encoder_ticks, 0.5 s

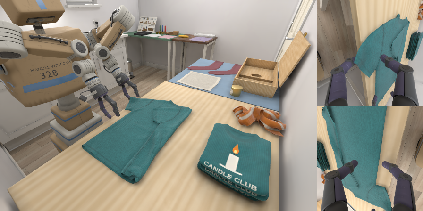R joints 118 -13 -110 90 -72 -8 13, 467 -4 53, 53 0 -85, -85 0 -53, 59, tips 0 -39 146, 0 37 146. L joints 124 8 -129 140 -71 -39 39, 416 193 31, 67 0 -74, 74 0 67, 48, tips 0 33 146, 0 -31 146. Torso joints 370. Base. Camera 944 -315 468, -47 67 -57, 82 57 -1
3387,1904,797,3069,1231,1953,2193,59,0,-39,146,0,37,146,3455,2139,577,3635,1241,1606,2491,48,0,33,146,0,-31,146,370,0,0,2048

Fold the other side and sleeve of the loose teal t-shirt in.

3387,1904,797,3069,1231,1953,2193,60,0,-38,146,0,38,146,3451,2147,582,3634,1248,1619,2476,37,0,28,146,0,-25,147,370,0,0,2048
